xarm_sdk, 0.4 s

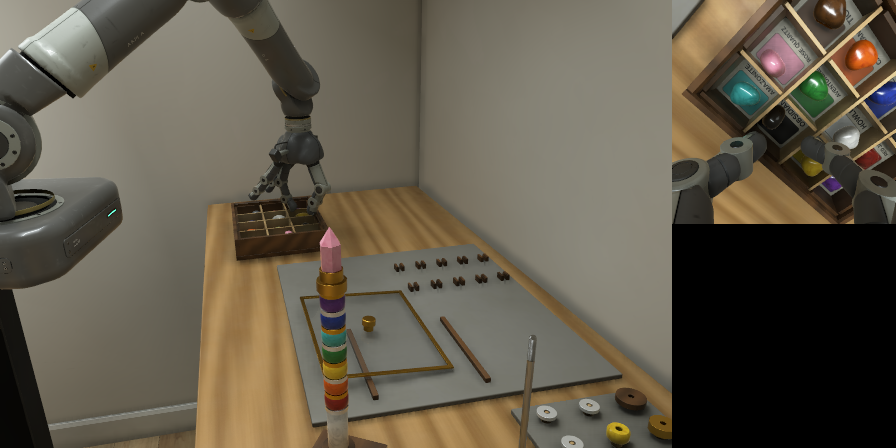R 440 486 83, -1 1 -100, -84 54 2, 33, tips 0 -29 176, 30 123 159, 0 27 178, -30 125 157. Base. Camera 555 -752 486, -3 94 -35, 100 2 -3
arm.set_servo_cartesian([439.9, 485.9, 83.2, 179.1, 0.2, -122.6])
arm.set_gripper_position(183)
arm.move_thumb(0.0, -29.1, 175.8)
arm.move_index(30.3, 122.8, 158.8)
arm.move_middle(0.0, 27.0, 178.1)
arm.move_ring(-30.3, 124.9, 156.5)
base.move(0.0, 0.0, 0.0)

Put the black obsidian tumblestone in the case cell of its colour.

arm.set_servo_cartesian([436.0, 491.3, 117.1, 179.3, -2.4, -131.4])
arm.set_gripper_position(425)
arm.move_thumb(0.0, -53.5, 175.9)
arm.move_index(30.3, 125.0, 156.9)
arm.move_middle(0.0, 51.6, 178.2)
arm.move_ring(-30.3, 125.4, 156.4)
